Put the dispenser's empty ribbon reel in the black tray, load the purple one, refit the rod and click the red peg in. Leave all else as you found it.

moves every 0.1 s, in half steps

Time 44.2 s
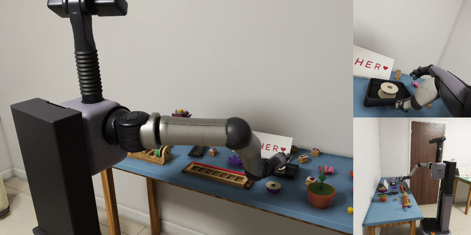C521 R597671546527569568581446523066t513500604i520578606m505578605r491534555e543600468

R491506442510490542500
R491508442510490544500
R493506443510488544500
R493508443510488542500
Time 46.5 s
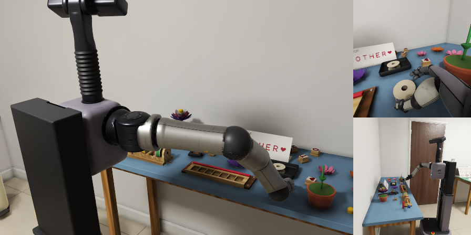C521 R590682528473557578595500533066t513500604i520578606m505578605r491534555e541603458

R492518515
hold
R497500503
Rt500505500i500497500m500496500
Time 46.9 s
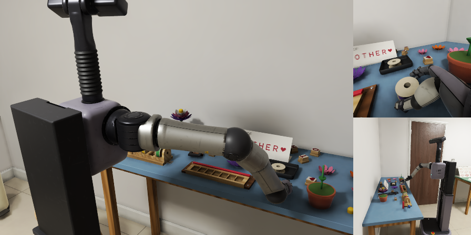C521 R590684530474557578595500532066t513500604i520578606m505578605r491534555e541604460

Rt500506500i500496500m500495500
Rt500506500m500495500
Rt500505500i500496500m500495500
Rt500505500i500496500m500495500
Rt500501500i500496500m500498500
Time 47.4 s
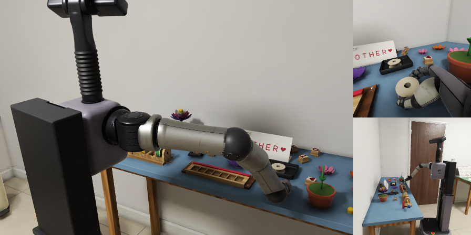C521 R590684530474557578595500532053t513506604i520572606m505572605r491534555e541604460

Ri500496500m500501500
Rt500503500i499500500m500499500
Rt500510500i499498500m500495499r500500499
Rt501516499i499495500m500492499r500500498
Rt501517499i500493500m500492499
